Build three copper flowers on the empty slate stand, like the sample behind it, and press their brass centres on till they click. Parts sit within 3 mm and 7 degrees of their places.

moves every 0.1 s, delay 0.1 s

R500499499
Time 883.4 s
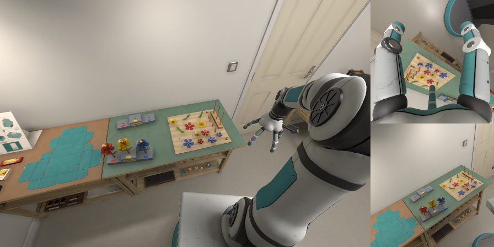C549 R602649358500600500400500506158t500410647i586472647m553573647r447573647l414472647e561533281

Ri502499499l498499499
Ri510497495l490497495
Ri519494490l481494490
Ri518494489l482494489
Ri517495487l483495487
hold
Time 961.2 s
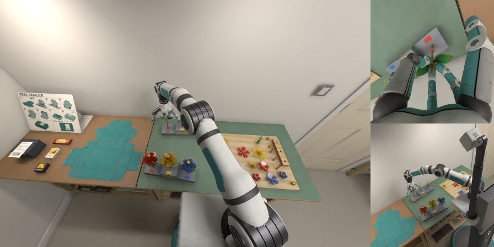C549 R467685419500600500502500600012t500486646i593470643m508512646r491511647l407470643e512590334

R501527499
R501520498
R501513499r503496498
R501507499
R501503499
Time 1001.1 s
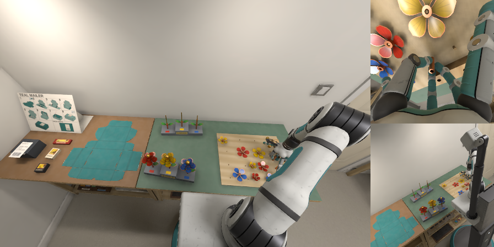C549 R650712357500600500600500499008t500487646i607465635m507509646r493509646l393465635e603571311

Ri495502504l506502505
Ri497501502
R499494499l502501502
R499487499
R496477500
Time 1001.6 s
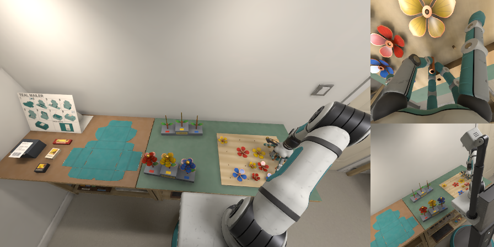C549 R650710357500600500600500499008t500488646i599468641m507510647r493509646l398467639e602569310

R489468502
R478467507
R464476511
R455483515
R451485516
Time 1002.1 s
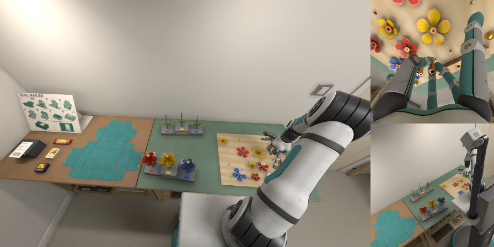C549 R636696362500600500600500499008t500488646i598468641m507510647r493509646l399467639e591558309

R449486516
R449486516
R449486517
R449486517
R449487516
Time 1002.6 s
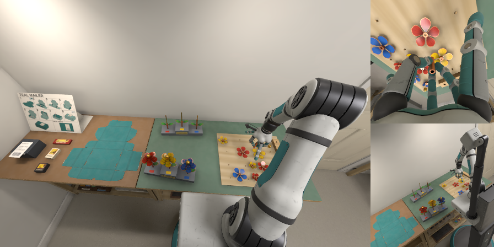C549 R608689371501600500600499499008t500488646i598468641m507510647r493509646l399467639e576551310

R450486516
R450486517
R450486516
R450486516
R450486516
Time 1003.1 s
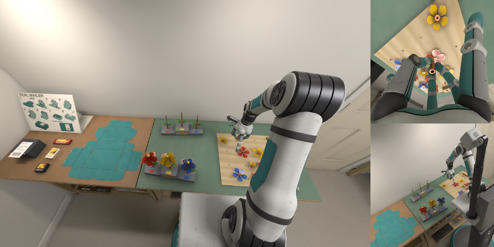C549 R581682380501600500600499499008t500488646i598468641m507510647r493509646l399467639e563547310

R450487516
R450486517
R450486517
R450486517i504499497m496495497r503497498l499500499
R450486516500499501500
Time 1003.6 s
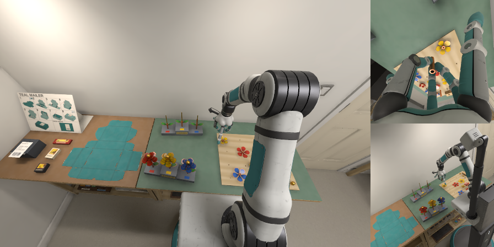C549 R553675390501600500600499499008t500488646i598468641m507510647r493509647l399467639e551547312

R450486516
R451486516
R451487516
R451486516
R451486516
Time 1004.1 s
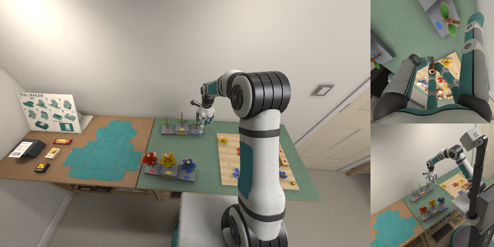C549 R526668399501600500600499499008t500488646i598468641m507509647r493509647l402468641e540550315

R451486516
R450486517
R450486517
R451486516
R451486516
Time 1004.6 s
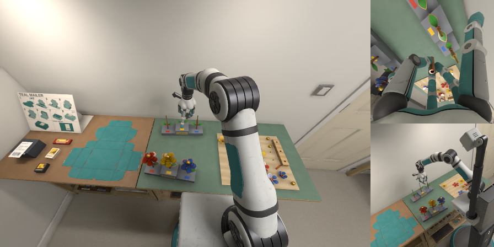C549 R498661409501600500600499500008t500488646i598468641m507509647r493509647l402468641e529557320

R451486516
R452487515
R454488515
R460496513
R468509510
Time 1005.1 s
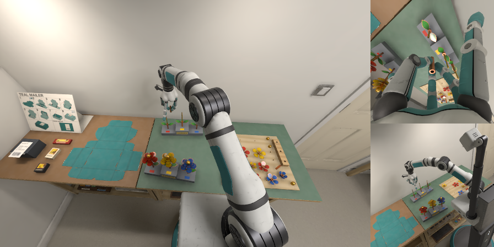C549 R473655417501600500600499499008t500488646i598468641m507509647r493509647l402469641e517573327

R479516506
R490515503
R498509500
R501503499
hold
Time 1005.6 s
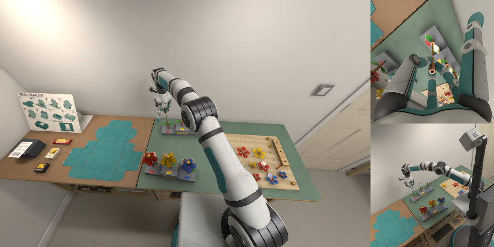C549 R467662420500600500600500499008t500488646i598468641m507509647r493509647l402469641e513581330

hold
hold
hold
R502498498
R503498498
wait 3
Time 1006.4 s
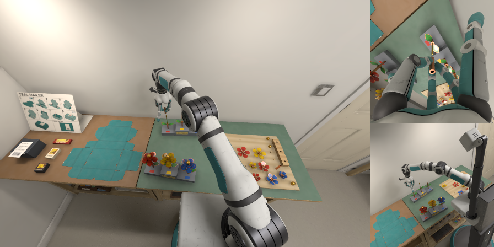C549 R467662420500600500600500499008t500488646i598468641m507509647r493509647l402469641e513580330

R502503498
R502507498
R502510499
R502511499
R502510499
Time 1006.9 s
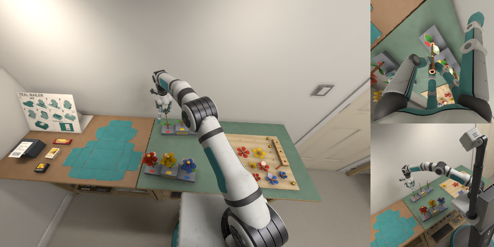C550 R468666420500600500600500499008t500488646i598468641m507509647r493509647l402469641e513582331

R501509498
R501510498
R501513498
R501521499
R501528499
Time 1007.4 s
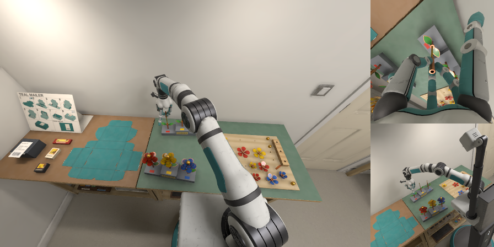C549 R467674420500600500600500499008t500488646i598468641m507509647r493509647l402469641e513585332

R501531499
R501529498
R501524498
R501519498
R501513499
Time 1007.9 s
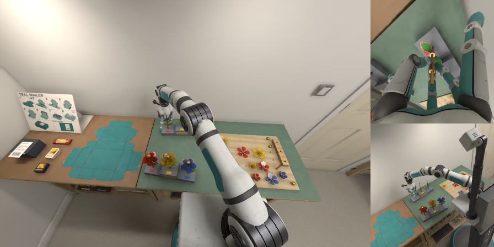C550 R468690419500600500600500500008t500488646i598468641m507509647r493509647l402469641e512592334

R501506499
R501501499
hold
hold
Rt500502499i502499499m498497498r501498499l498499499
Rt500501500i501500500m500499500r501500500l499500500
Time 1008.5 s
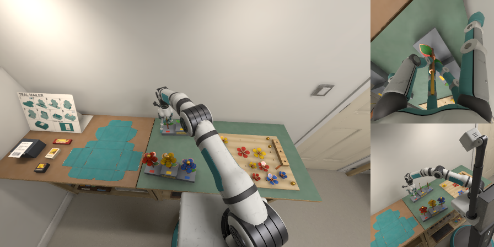C549 R467691420500600500600500500008t500488646i599468641m507509647r493509647l402468641e511593334

Rt500499500m500501500r500501500
Rm501501500r500501500
Rt500499500r499501500
Rt500499500i502499499m501502500r499502500l498499499
Rt500495500m503504500r497504500
Rt500496500i503499498l497499498
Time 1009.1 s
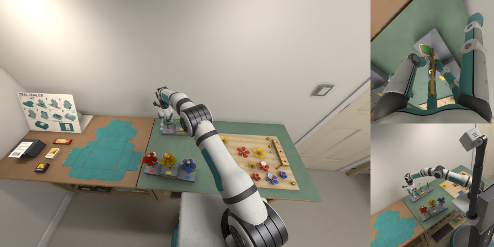C550 R467692420500600500600500500012t500485647i598468641m508511647r491511647l402469641e511593334

Rt500498500i508497494l492497494
Rl490496492
Rr500501500
Ri505498496l493498494
Ri504499496
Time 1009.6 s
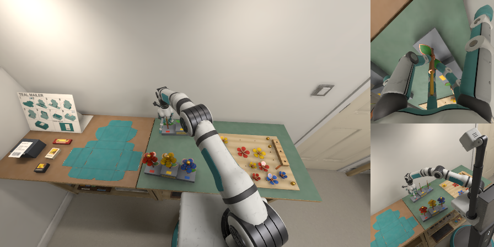C550 R467692420500600500600500500020t500482647i607465635m510515647r489514647l391465633e511593334

Ri504499496l496499496
hold
R501495499t500498500i507497493m501501500r499501500
R501486498i508497493l497499497
R502472498
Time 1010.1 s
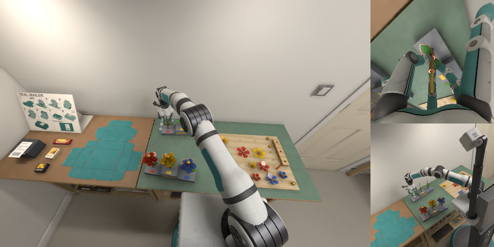C550 R467689419500600500600500500022t500481647i609464632m511515647r489515647l390464632e512591334

R502457498i504499496
R503450498i501500499
R506450497
R515460493
R527473487
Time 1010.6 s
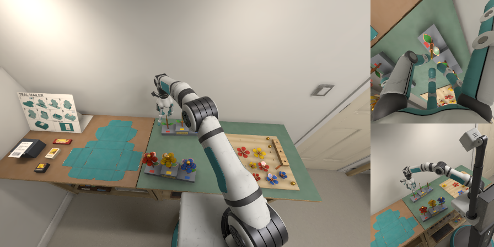C549 R470666418500600500600500500023t500480647i613463629m511516647r488516647l389464631e515578329

R539488482
R547499479
R551506477
R552508477
R552508477
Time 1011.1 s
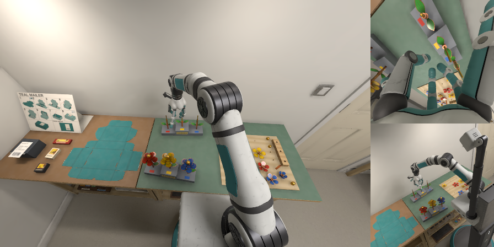C549 R494666408500600500600500500023t500480647i613463629m511516647r488516647l389464631e527559321

R552507477
R552507477
R552508477
R552508477
R552507477
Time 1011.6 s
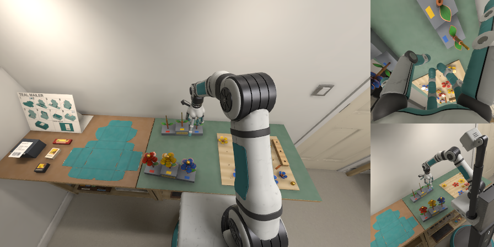C549 R522671396500600500600500500023t500480647i613463629m511516647r488516647l389464631e539549314

R552507477
R552508477
R551509477
R551509477
R552509478
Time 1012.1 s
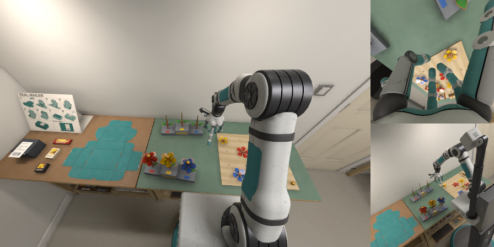C549 R550676384500600500600500500023t500480647i613463629m511516647r488516647l389464631e550544308

R552509478
R551509477
R551509477
R551509477
R552509477
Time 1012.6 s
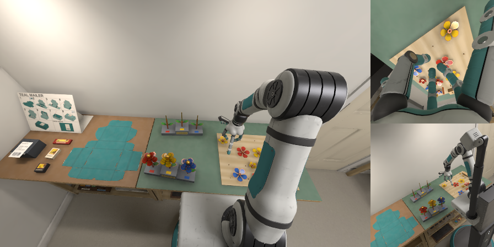C549 R580682371499600500600501500023t500480647i613463629m511516647r488516647l389464631e561543305

R552510477
R551510478
R550509477
R551509477
R551509477
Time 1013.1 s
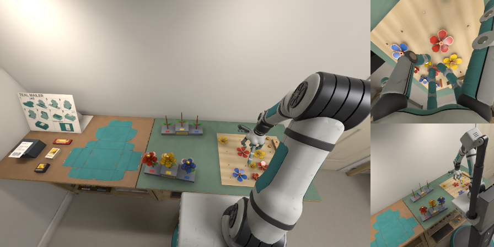C549 R608687359499600500600501500023t500480647i613463629m511516647r488516647l389464631e574545304

R551509478
R551509478
R550510477
R550509477
R550509478
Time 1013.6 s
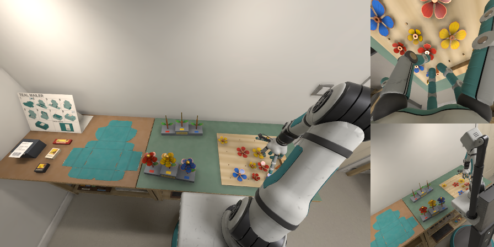C549 R632692349499600500600501500023t500480647i613463629m511516647r488516647l389464631e589551301

R545511480
R536516483
R524518489
R511516494
R503510497
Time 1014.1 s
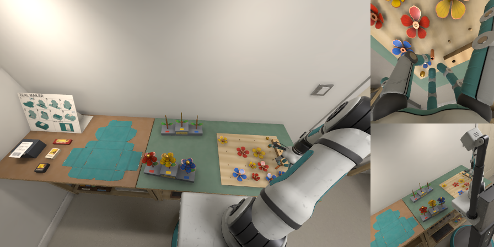C549 R649701342499600500600501500023t500480647i613463629m511516647r488516647l389464631e600559301

hold
hold
R499499500
hold
R499501499
R498504499
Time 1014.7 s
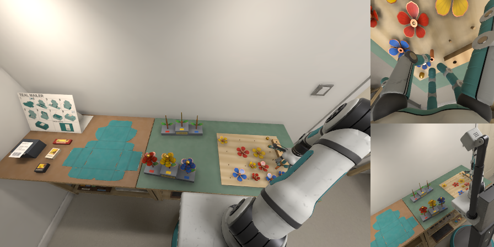C549 R650702342500600500600500500023t500480647i613463629m511516647r488516647l389464631e601560301

R498509500
R498514500
R499517499
R499515499
R499511499
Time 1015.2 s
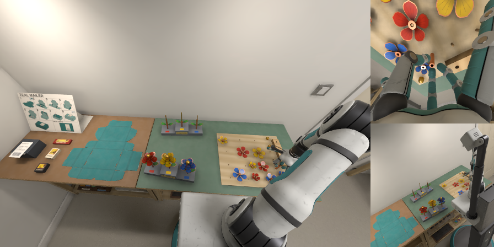C549 R649710342500600500600500500023t500480647i613463629m511516647r488516647l389464631e603564304

R499507499
R499503499
hold
hold
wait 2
R498499499
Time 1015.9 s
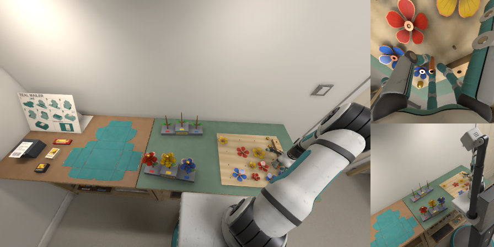C549 R649712342500600500600500500023t500480647i613463629m511516647r488516647l389464631e604566304

hold
R498499499
hold
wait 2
Rt500504500m497496500r503497500l498499498
Rt500505500m497495500r504496500
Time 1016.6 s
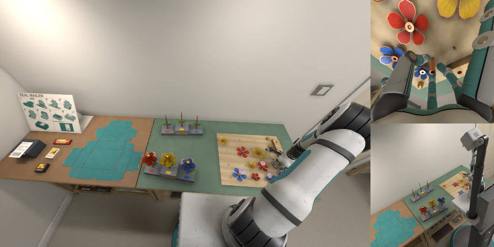C549 R648712342500600500600500500021t500481647i613463629m511515647r489515647l389464631e604566304

Rt500505500m496495500r504495500
Rt500505499m496495499r504495499
Rt500501499m498498499r501498499
Rt500504498i497501503m497496498r502496498l501500501
Rt500506497i494502505m497495497r503496497l505502504
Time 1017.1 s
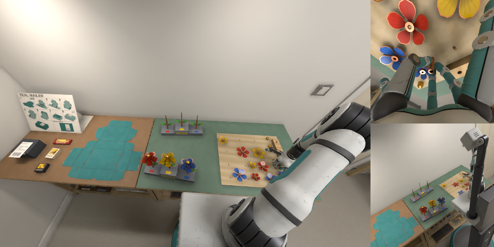C549 R648712342500600500600500500010t500487646i613463629m507510647r492510647l388463630e604566304

Ri494502505m497496497l507502506
Ri494502505l506502505
Rt500504498i494502505l506502505
Ri494502505l506502505
Ri494502504l505502504
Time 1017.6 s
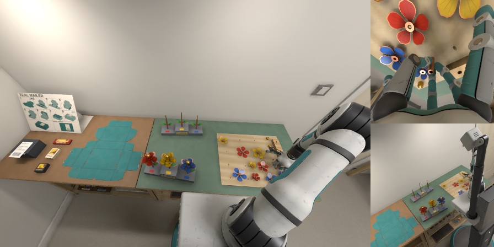C549 R648712342500600500600500500008t500488646i603467637m507509646r493510646l397466638e604566304

Ri495502503l502501501
R499495499
R499486499i495501503
R496476501i495501503l503501502
R489467505r503497498l505501503
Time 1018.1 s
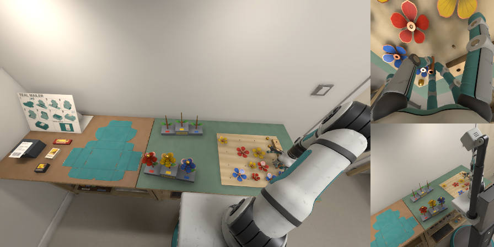C549 R648707342500600500600500500008t500488646i596469642m507509646r493510646l400468639e601562303

R478467510
R464474516
R455480521l502501501
R452481524
R452481524l502501501
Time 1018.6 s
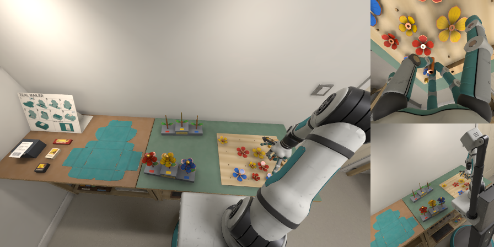C549 R629693352500600500600500500008t500488646i594469643m507509646r493510646l405469642e587551303

R452482523
R452482522
R452482523
R452482523
R452482523
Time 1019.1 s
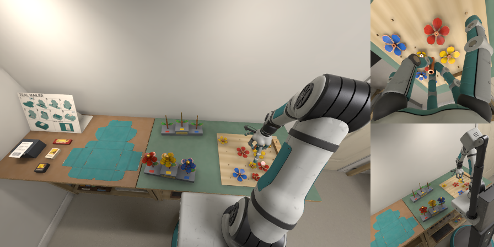C549 R603684365501600500600499500008t500488646i594469643m507509646r493510646l406469643e572545304

R452482523
R452482523
R452482523
R453482523
R453482523
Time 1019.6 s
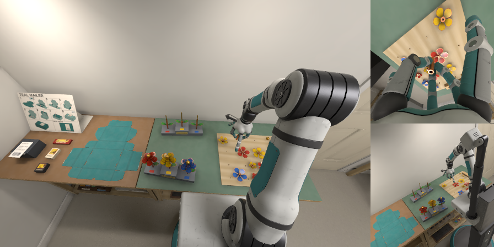C549 R577674378501600500600499500008t500488646i594469643m507509646r493510646l406469643e560543305

R453482523
R452482523
R453482523
R453482523
R453482523
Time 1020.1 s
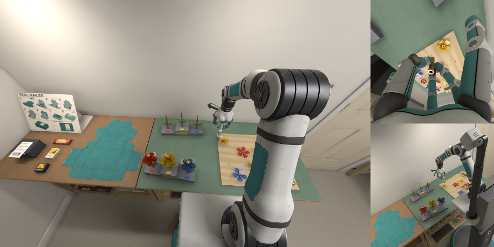C549 R551665391501600500600499500008t500488646i594469643m507509646r493510646l406469643e550544307

R453482523
R453482523
R453481523
R453482523
R454482523
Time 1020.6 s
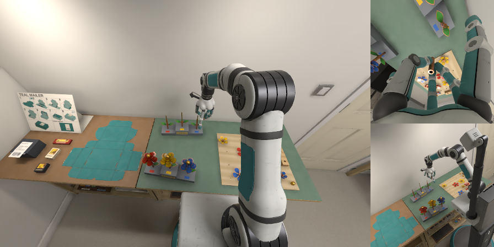C549 R525656404501600500600499499008t500488646i594469643m507509646r493510646l406469643e540548313

R454482523
R454482523
R456484522t500505497m497498498
R461493519
R468507515
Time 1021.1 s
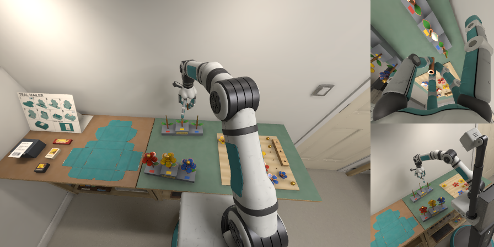C549 R501648416501600500600499500008t500488646i594469643m507510646r493510646l406469643e530559322

R479515510
R490515504
R498510500
hold
hold
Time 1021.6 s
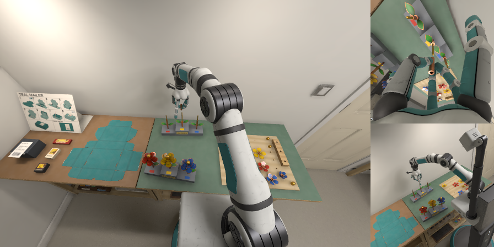C549 R494655419500600500600500499008t500488645i594469643m507510646r493510646l406469643e527565326

R501499499
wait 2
R502499499
R503499498
R503499498t500504498m498496498r504496497
hold
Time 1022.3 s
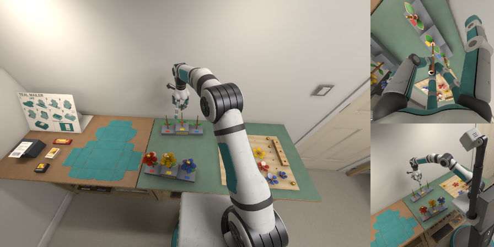C549 R495655419500600500600500500008t500488645i594469643m507510646r493510646l406469643e527565326

hold
R502502499
R502507499
R502510499
R502511499
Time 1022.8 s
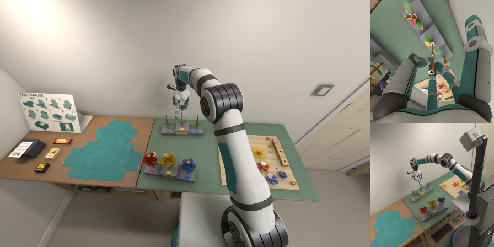C549 R495658419500600500600500500008t500488646i594469643m507510647r493510646l406469643e527566326

R501510499
R501509499
R501510499
R501513498
R501521498
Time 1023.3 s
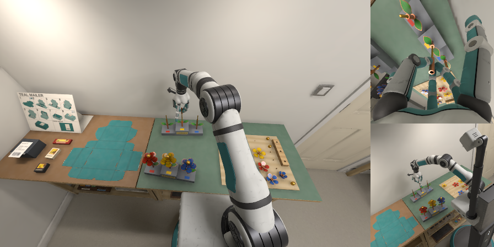C549 R495664419500600500600500499008t500488646i594469643m507510647r493510646l406469643e526568328

R501528499
R501530499
R501529499
R501524498m496497498
R501519498
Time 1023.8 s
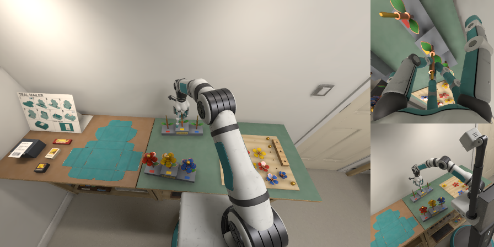C550 R495680419500600499600500500008t500488646i594469643m507510647r493510646l406469643e525574331

R501511499
R501507499
hold
hold
hold
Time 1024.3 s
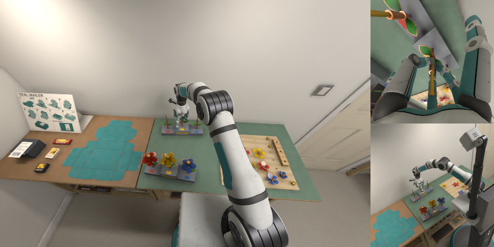C550 R495684419500600500600500500008t500488646i594469643m507510647r493510646l406469643e525576332

hold
Rt500502499m498498499r502498499
Rt500501500m500499500r500499500
Rt500499500m500501500r500501500
Rm500501500r500501500
Rt500499499m500501499r500501499
Rt500498499m501501499r499501499
Rt500497500m502503500r498503500
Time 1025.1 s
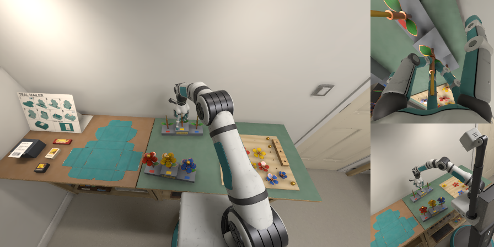C550 R495684419500600500600500500011t500486646i594469643m508511647r492512646l406469643e525576332

Ri504499497m503504500l496499497
Rt500498501i511496493m502503500r498502500l489496493
Ri513496491l486495490
Rt500499501i512496491l487496491
Ri509497493l492497493
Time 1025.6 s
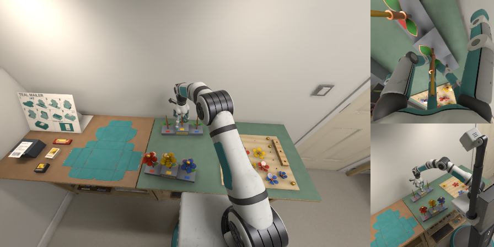C550 R495684419500600500600500500019t500483646i605466636m510515646r490514646l395466635e525576332

Rt500499500i506498495l495499496
hold
Rl497499497
R501495499t500496500i501500499m502503500r497503500l498499498
R501487499t500493500m504505500r495506500
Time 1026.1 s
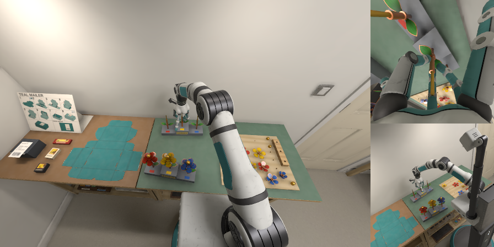C550 R495684419500600500600500500021t500481646i612463630m511515646r489515646l389464631e525576332

R501473499t500490500m506508500r494508500
R502459498t500490500m507509500r493509500
R503451497t500489500m507510500r493509500
R505451494500501500500t500489500m507510500r493510500
R511460488500502500500t500489500m507509500r493510500
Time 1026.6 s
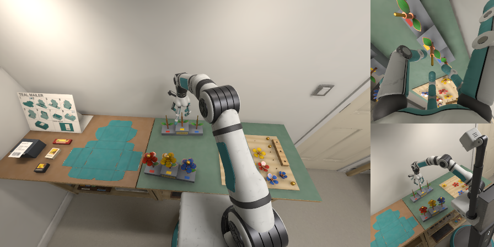C549 R496663419500600500600500499053t500465646i612463629m520528646r480528646l387463629e527566327

R520473480500503500500t500489500m507509500r493510500
R528490474500504500500
R534506468499505500500
R537516465499506500500
R537519464500506500500
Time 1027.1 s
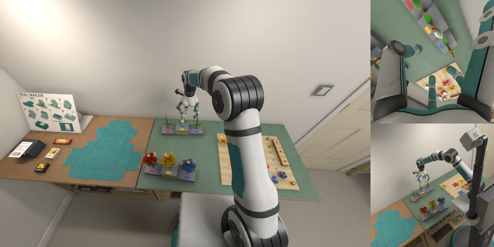C549 R511660405500600500600500491076t500454646i613463629m527537646r473537646l387463629e534552316

R537520464500506500500
R537520464500506500500
R538520464500506499500
R538520464500505499500
R537521464499505500500
